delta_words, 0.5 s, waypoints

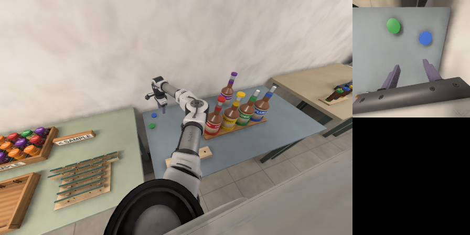R -109 611 633, 0 100 -1, -53 0 85, 60. Base. Head -20 48. Camera 1452, 0 74 67, 100 0 0

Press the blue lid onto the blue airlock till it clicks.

R left 69 down 55 away 25 tipaway 0 B500500500 E501500
